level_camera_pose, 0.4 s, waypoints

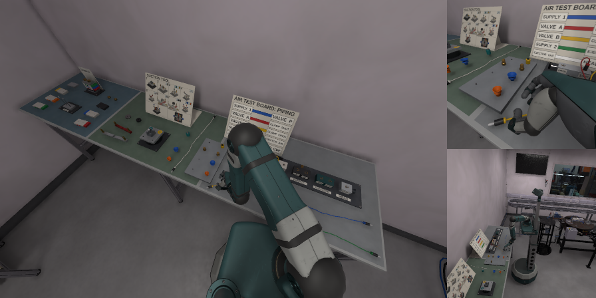R -31 875 392, -61 78 13, 27 5 96, 15, tips 17 25 106, 17 68 108, 7 43 74. Base. Head 18 55. Camera 1799, 0 82 58, 100 0 0
R492719348439578513527505596015t500500500i500500500m500500500 B500500500 E500500

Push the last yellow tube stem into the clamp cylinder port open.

R490725343439579510523506597015
